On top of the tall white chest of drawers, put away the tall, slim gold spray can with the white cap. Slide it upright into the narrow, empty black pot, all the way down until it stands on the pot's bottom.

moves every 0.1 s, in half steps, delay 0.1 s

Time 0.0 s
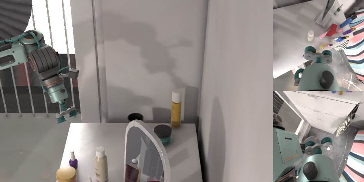C533 R334720440546582533556502417040e243701400 L448704523535586463436492423040e359673542

hold
R500494500 L500494500
R500480500e500480500 L500480500e501482503
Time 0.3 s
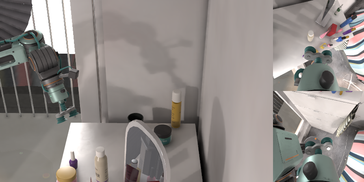C533 R333720440546582533556502417040e243701400 L448704523535586463436492423040e359673542

R499466502e500464500 L500464500e498464499
R499460502e501458498 L499460502e499456497
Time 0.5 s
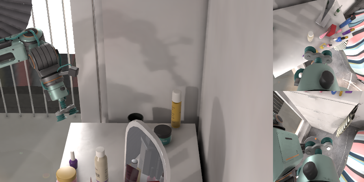C533 R334717440546582533556502417040e243699400 L448701523535586463436492423040e359672543

R498464499e501462498 L497464501e500460496
R500478500e501476498 L500476500e500474496
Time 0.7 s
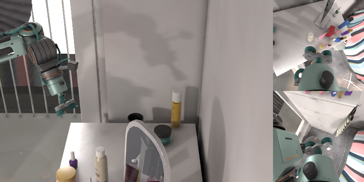C533 R333713440546582533556502417040e243694400 L447696523535586463436492423040e359667543

L501492498
hold
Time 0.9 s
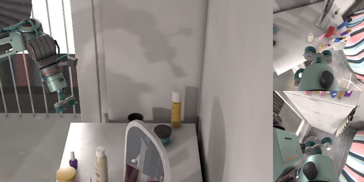C533 R333711440546582533556502417040e243691400 L447694523535586463436492423040e359664542

R501498498
hold
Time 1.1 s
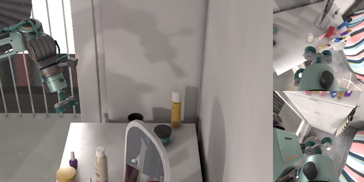C533 R334711440546582533556502417040e244691400 L448695523535586463436492423040e359664542

hold
L516504517496484503500
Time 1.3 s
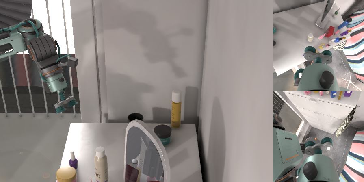C533 R334711440546582533556502417040e243691400 L448695523535586463436492423040e359664542

L538508536492464507500
L558512553488446510500
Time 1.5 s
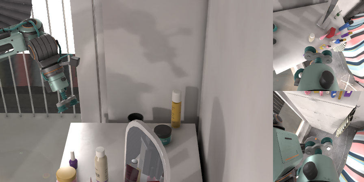C533 R333711440546582533556502417040e243691400 L450695525537586464443490418040e360664542

L571516567485434510500e539512498
L575520571483428507500
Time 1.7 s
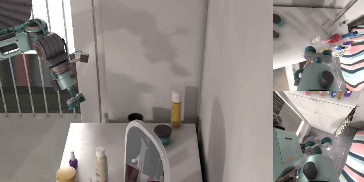C533 R333711440546582533556502417040e243691400 L457696531541586468463484408040e363665544

L574520571482426504500
L568520568481426501500
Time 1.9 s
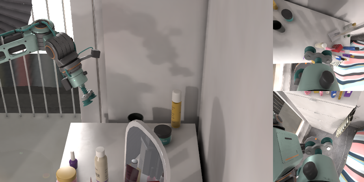C533 R334711440546582533556502417040e243691400 L465699539546585475490477403040e368666543

L566518564481426497500
L566518564480426496500
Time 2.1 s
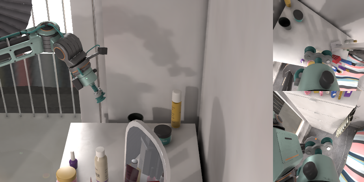C533 R334711440546582533556502417040e243691400 L473701547552584482517470406040e371667544

L567520562476428494500
L563522560472430492500
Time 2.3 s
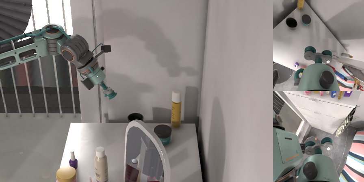C533 R333711440546582533556502417040e243691400 L480703554556582490541462417040e375669543

L561522560472430490500
L557520555467430489500
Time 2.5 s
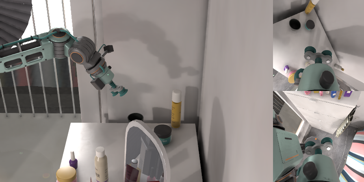C533 R334711440546582533556502417040e243691400 L487706560560580497559452435040e379671544

L553520550465434488500
L551520549462434487500
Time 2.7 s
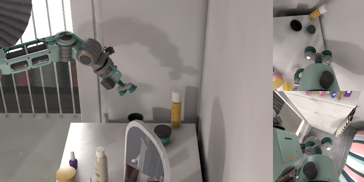C533 R334711440546582533556502417040e243691400 L493708566563577502571443459040e383673546

L550518547459436487500
L547518543457440491500
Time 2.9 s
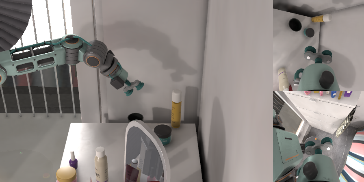C533 R333711440546582533556502417040e243691400 L499710571566575507575436486040e386675548

L544520541453440491500
L540518539454440489500
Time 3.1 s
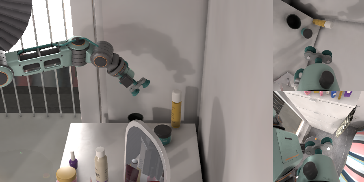C533 R334711440546582533556502417040e243691400 L504712576566575509573434514040e390677552

L538516536454442489500
L533514531452442488500
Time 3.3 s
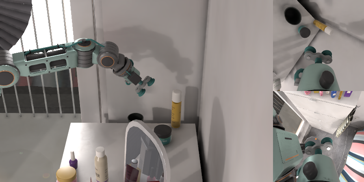C533 R334711440546582533556502417040e243691400 L508714581566574511564436542040e394680556

L531514528452442488500
L529514527452442488500
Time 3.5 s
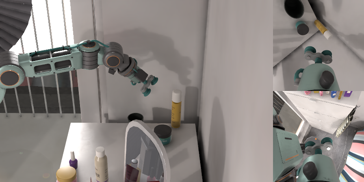C533 R334711440546582533556502417040e243691400 L512716584567573512550444566040e397683560

L529512527452444488500
L525512525451446490500
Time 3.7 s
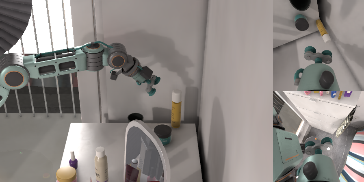C533 R334711440546582533556502417040e243691400 L515717587567573513531456584040e400686563

L523512521449446489500
L519510519449444489500
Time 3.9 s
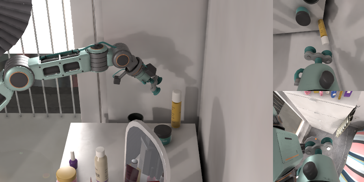C533 R334711440546582533556502417040e243691400 L518719590567573513511473596040e403689566

L517508518451446490500
L517508516450446487500
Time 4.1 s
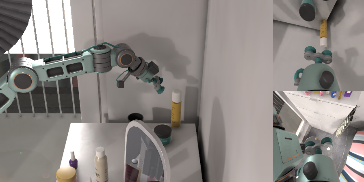C533 R334711440546582533556502417040e243691400 L520720592567573514489492599040e406693568

L516508513450444487500
L514506512450444487500
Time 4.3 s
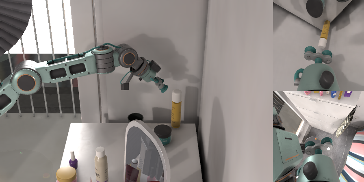C533 R334711440546582533556502417040e243691400 L522721593568572514469511594040e408696570

L512506511450446487500
L511506510450446487500
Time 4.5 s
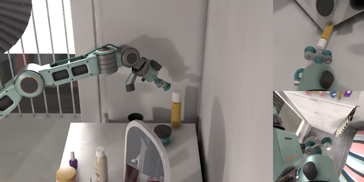C533 R334711440546582533556502417040e243691400 L523722595568572514451530582040e410699570

L509504509451446485500
L507506508451446485500
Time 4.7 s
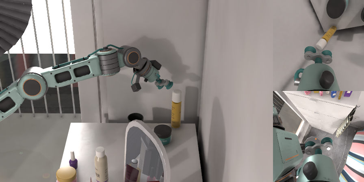C533 R334711440546582533556502417040e243691400 L524722596568571515438547562040e412702571

L506504506451446485500
L504502505449446485500
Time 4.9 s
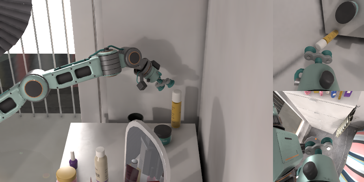C533 R334711440546582533556502417040e243691400 L525723597569570515430560538040e414704571

L504502502452448484500
L504500502459456487500
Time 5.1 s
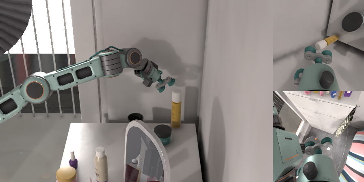C533 R334711440546582533556502417040e243691400 L526723597570569516429569511040e415706570

L502500501469470490500
L500500500483484493500
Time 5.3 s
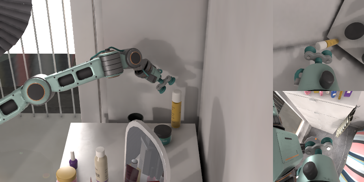C533 R334711440546582533556502417040e243691400 L526723597571569517432573491040e416708570

L500498500495494497500
L497500501
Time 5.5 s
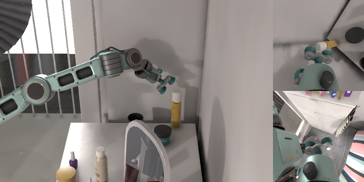C533 R334711440546582533556502417040e243691400 L526723597571568517434573484040e416708570

L498500499
hold
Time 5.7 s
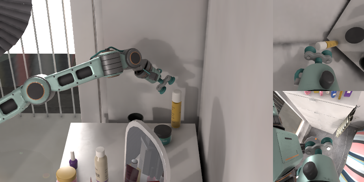C533 R334711440546582533556502417040e243691400 L526723598571568517434573483040e416708570

hold
L504504502
L509512505
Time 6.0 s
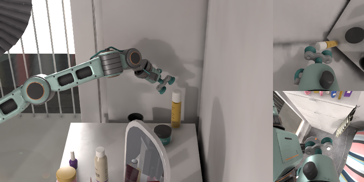C533 R334711440546582533556502417040e243691400 L526723597571568517434573484040e416708570

L514524507501500503500
L520530509
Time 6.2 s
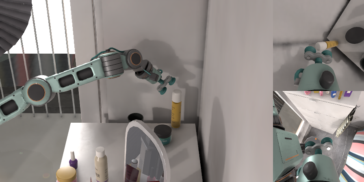C533 R333711440546582533556502417040e243691400 L527724598571568517434573484040e417710570

L519530508499500502500
L513526505499500502500
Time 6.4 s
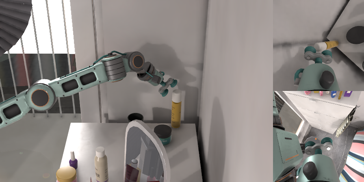C533 R333711440546582533556502417040e243691400 L529728599570569518433573484040e420714569

L505520503
L500514500500500500500
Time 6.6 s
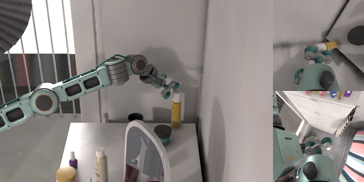C533 R334711440546582533556502417040e243691400 L531731599570570517432572484040e421718569

L498508499
L498508499
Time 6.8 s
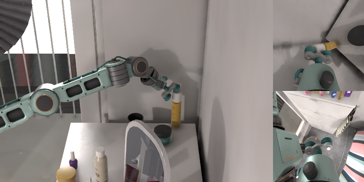C533 R334711440546582533556502417040e243691400 L531733599570570517432572484040e421718569

L500506500
L500506500
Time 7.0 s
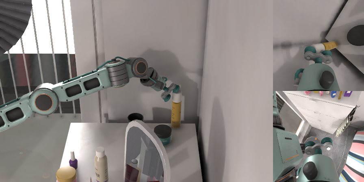C533 R333711440546582533556502417040e243691400 L531733599570570517432572484040e421717569

hold
hold
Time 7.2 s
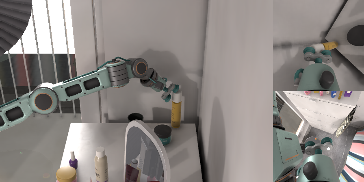C533 R334711440546582533556502417040e243691400 L531734599570570517432572484040e420717570

hold
L500504500
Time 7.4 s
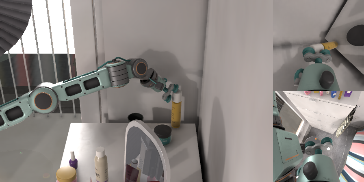C533 R334711440546582533556502417040e243691400 L531734599570570517432572484040e420717570

L500508500
L499508502
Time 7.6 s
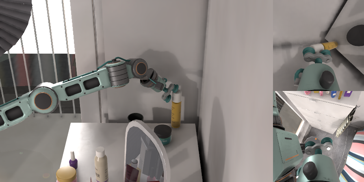C533 R333711440546582533556502417040e243691400 L531734599570570517432572484040e420717570

hold
L502504501
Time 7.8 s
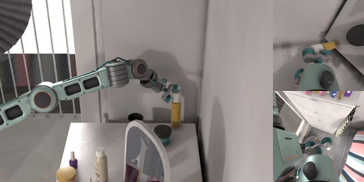C533 R333711440546582533556502417040e243691400 L530735599570569517433572484040e420716570

hold
hold
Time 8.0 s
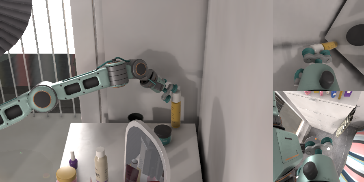C533 R333711440546582533556502417040e243691400 L530735599570569517433572484040e420716570

L498502499498498504500
L492500498497498505500
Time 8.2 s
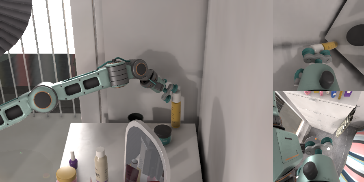C533 R333711440546582533556502417040e243691400 L530735599570569517433572484040e420716570

L488500498497500510500
L481500497495500513500
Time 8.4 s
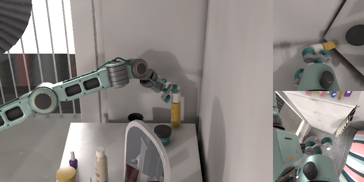C533 R333711440546582533556502417040e243691400 L530735599568571517431571482040e420716569

L476500494495500518500
L471500491496500520500
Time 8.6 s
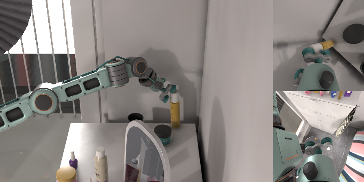C533 R333711440546582533556502417040e243691400 L528735599565574516428567481040e421717569

L469502490495500522500
L468504492493500521500
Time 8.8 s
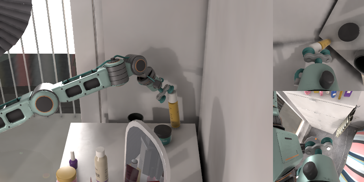C533 R334711440546582533556502417040e243691400 L525735598559579515423561480040e421717568

L470506493495500522500
L472506494496500520500e496492503
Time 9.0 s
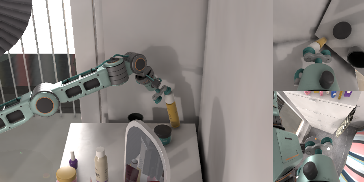C533 R334711440546582533556502417040e243691400 L521735597552584513418554479040e421717568

L475508496495500518500e495490504
L479506493494500515460
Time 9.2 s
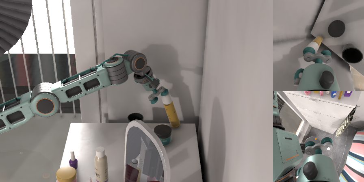C533 R333711440546582533556502417040e243691400 L518736596546588512415547478040e421716568

L484506496496500512500
L490504497498500508500
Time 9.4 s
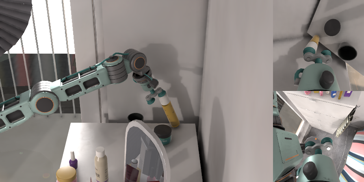C533 R333711440546582533556502417040e243691400 L516736596540591510412542477040e420716568

hold
L498500499e497494501
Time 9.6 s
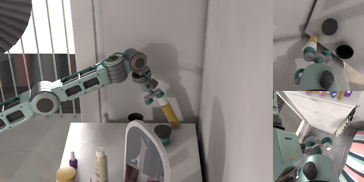C533 R333711440546582533556502417040e243691400 L514737595538592510411539477000e421716569

Le496492503
hold
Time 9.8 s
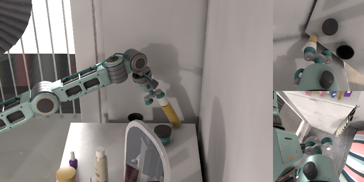C533 R334711440546582533556502417040e243691400 L515737596538592510411540477000e420716569

hold
hold
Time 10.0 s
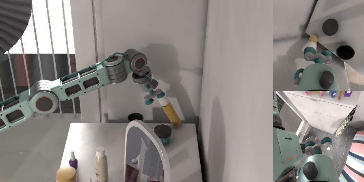C533 R333711440546582533556502417040e243691400 L515736596539591510411540477000e420715569

hold
hold
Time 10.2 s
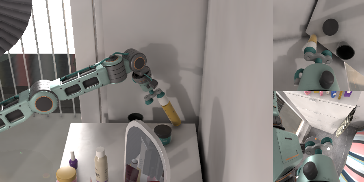C533 R333711440546582533556502417040e243691400 L515736596539591510412541477000e420715569

L491494500
L488484498498500504500
